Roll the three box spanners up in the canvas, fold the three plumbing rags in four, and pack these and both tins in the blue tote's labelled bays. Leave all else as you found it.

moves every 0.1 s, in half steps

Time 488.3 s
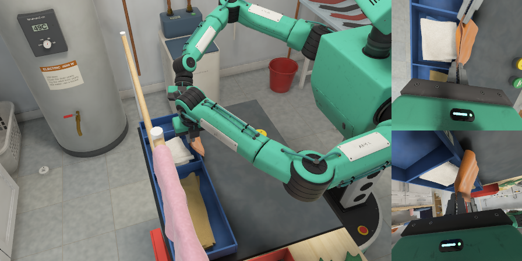C545 R480701456493559419600500491003e533650578 L488702432494597521596500529004e563657361

R493502495501504502500 L493502495
R493502495501504502500 L493502495
R493504495500504500500 L495504497
R493506498500504500500 L495504497
R493506498 L493504495500500503500
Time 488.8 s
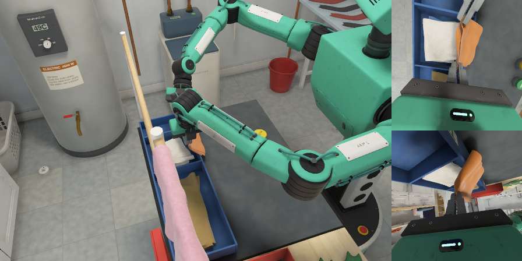C545 R478702455490559420599500488003e532650576 L485703431494597521596500529004e562658363

R492504496500504500500e493498488 L493506495e498498507
R493504495 L493506495
R495504497501504502500 L495504497
R493504498501504502500 L493504498500500503500
R493504498500504500500 L492504496
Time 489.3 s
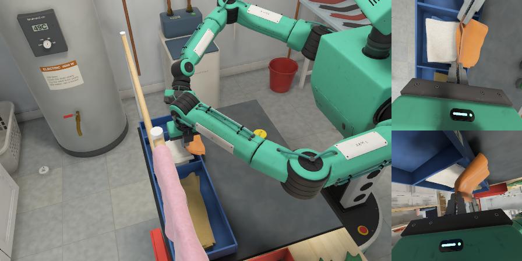C545 R475704455488559420599500485003e532649575 L483705430492597521596501529004e562658364

R495506497500504500500 L493504495
R493506495 L495506497
R493506495500504500500 L495506497500500503500
R495504497500504500500 L493506495
R493504498501504502500 L493504495
